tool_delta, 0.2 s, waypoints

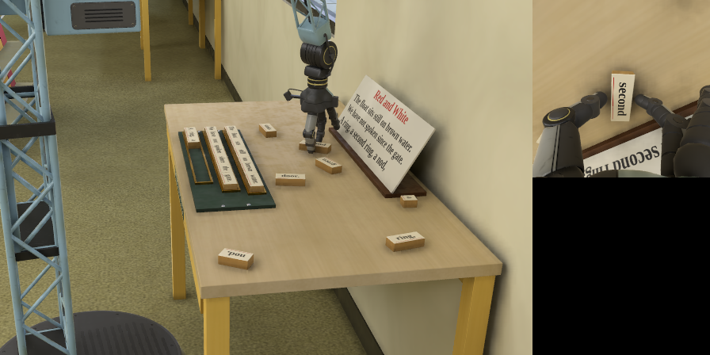R 167 726 2075, 1 100 4, 37 -4 93, 47, tips 0 -36 175, 30 125 157, 0 34 178, -30 125 157. Base. Camera 754, 1 38 93, 100 -2 0

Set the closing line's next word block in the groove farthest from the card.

R500500500500500500492t500504500i500501500m500495500r500500500 B500500500
